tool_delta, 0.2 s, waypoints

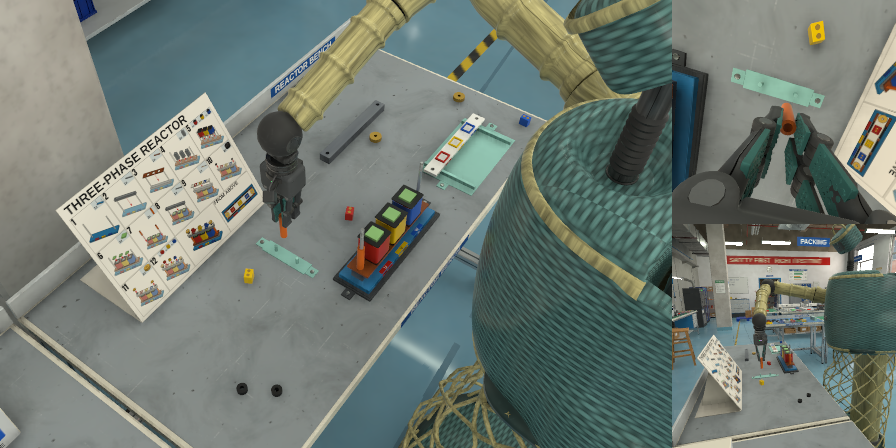R -105 1135 970, 0 100 0, -81 0 58, 15. Base. Camera 1253, 0 77 64, 100 0 0

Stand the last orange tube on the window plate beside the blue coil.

R428449451501500501485 B500500500
